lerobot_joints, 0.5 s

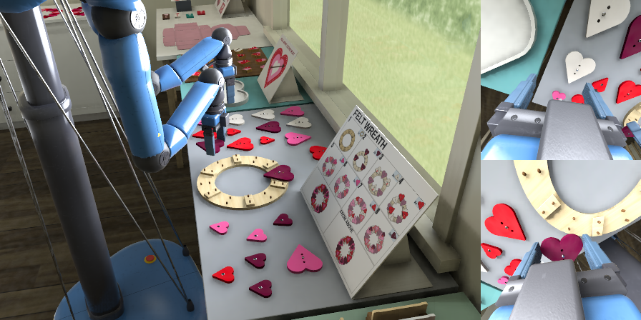R joints -36 -2 116 0 -113 80, 345 -20 66, 0 1 -100, -69 -73 0, 82. L joints 8 14 101 0 -115 -8, 501 272 95, 0 0 -100, 0 -100 0, 94. Torso joints 648. Base. Camera -75 -1221 795, 33 78 -53, 91 -41 -4
{"right_j1.pos": -36.2, "right_j2.pos": -2.3, "right_j3.pos": 115.7, "right_j4.pos": 0.5, "right_j5.pos": -113.4, "right_j6.pos": 79.8, "right_grip.pos": 87, "left_j1.pos": 7.6, "left_j2.pos": 13.7, "left_j3.pos": 101.3, "left_j4.pos": 0.0, "left_j5.pos": -115.0, "left_j6.pos": -7.6, "left_grip.pos": 100, "t1.pos": 647.6, "forward.pos": 0.0, "left.pos": 0.0, "turn_left.pos": 0.0}

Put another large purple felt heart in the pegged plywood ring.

{"right_j1.pos": -16.4, "right_j2.pos": -17.3, "right_j3.pos": 129.4, "right_j4.pos": 0.0, "right_j5.pos": -112.0, "right_j6.pos": 108.2, "right_grip.pos": 87, "left_j1.pos": 7.6, "left_j2.pos": 13.6, "left_j3.pos": 101.4, "left_j4.pos": 0.0, "left_j5.pos": -115.0, "left_j6.pos": -7.6, "left_grip.pos": 100, "t1.pos": 647.6, "forward.pos": 0.1, "left.pos": 0.0, "turn_left.pos": 0.0}
